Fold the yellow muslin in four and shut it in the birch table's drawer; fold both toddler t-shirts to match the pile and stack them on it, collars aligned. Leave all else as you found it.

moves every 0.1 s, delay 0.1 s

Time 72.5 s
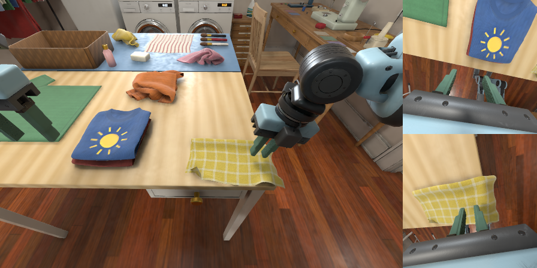C548 R536580312472596502596528494026e620521272 L420555304500600500600500497059e363526259

R521496497500500518507
R519496497501500518500
R518497498501500518506
R515497498501500517500
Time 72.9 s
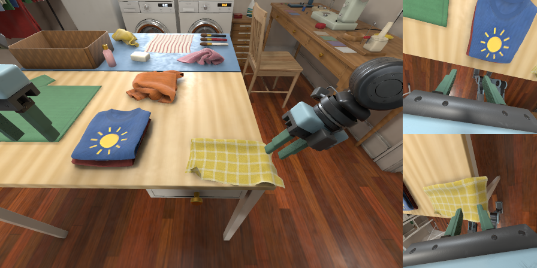C548 R545578311448585504585552495039e633530257 L420555304500600500600500497059e363526259

R512497499500500517503
R508499499500500517500
R506502500501500516503
R505505500501500517500
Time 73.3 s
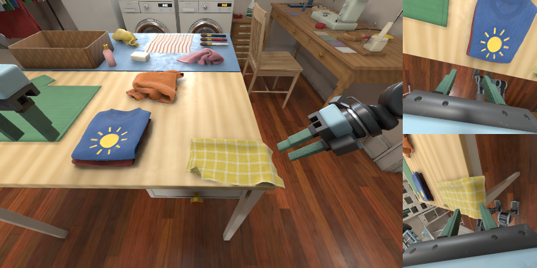C548 R550578310428570504569572495046e638536247 L420555304500600500600500497059e363526259

R504507499501500518500
R504510499501500518500e504510489
R504512500501499518505
R504513500501500517500
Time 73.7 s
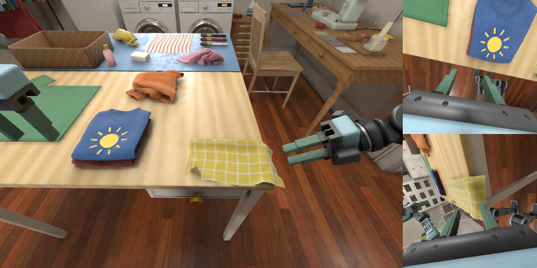C548 R552581310413549506548587497050e640541243 L420555304500600500600500497059e363526259

R504514499501500516503
R503512500501500514500
R502511500501500512500e498520499
R501508500501500510500e498525495
